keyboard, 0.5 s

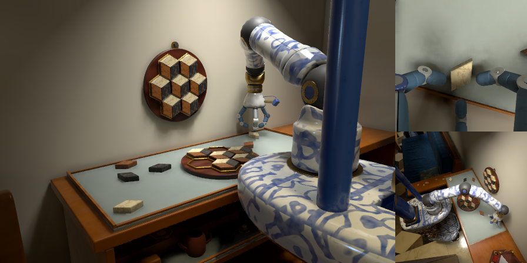R 220 329 1285, -1 100 -1, -90 -1 -44, 48, tips 0 -32 133, 27 16 133, -27 16 133. Base. Camera 374, -1 25 97, 100 3 0

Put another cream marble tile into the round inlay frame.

> f27 e1 x1
